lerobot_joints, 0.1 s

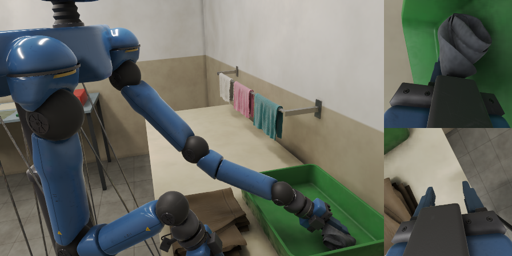R joints 6 -13 136 3 -95 -5, 426 -244 114, 47 0 -88, 0 -100 0, 60. L joints -18 39 36 -24 -22 -61, 792 14 36, 82 -11 -56, -55 8 -83, 18. Torso joints 647. Base. Camera 459 -752 702, -14 92 -36, 99 13 -7
{"right_j1.pos": 6.4, "right_j2.pos": -12.7, "right_j3.pos": 135.8, "right_j4.pos": 2.7, "right_j5.pos": -95.3, "right_j6.pos": -5.3, "right_grip.pos": 64, "left_j1.pos": -18.4, "left_j2.pos": 39.4, "left_j3.pos": 36.4, "left_j4.pos": -24.2, "left_j5.pos": -22.0, "left_j6.pos": -61.5, "left_grip.pos": 19, "t1.pos": 647.4, "forward.pos": 0.0, "left.pos": 0.0, "turn_left.pos": 0.0}

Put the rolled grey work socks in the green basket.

{"right_j1.pos": 6.5, "right_j2.pos": -12.7, "right_j3.pos": 135.8, "right_j4.pos": 2.7, "right_j5.pos": -95.3, "right_j6.pos": -5.3, "right_grip.pos": 64, "left_j1.pos": -18.4, "left_j2.pos": 39.2, "left_j3.pos": 37.0, "left_j4.pos": -23.8, "left_j5.pos": -22.4, "left_j6.pos": -62.0, "left_grip.pos": 35, "t1.pos": 647.4, "forward.pos": 0.0, "left.pos": 0.1, "turn_left.pos": 0.0}
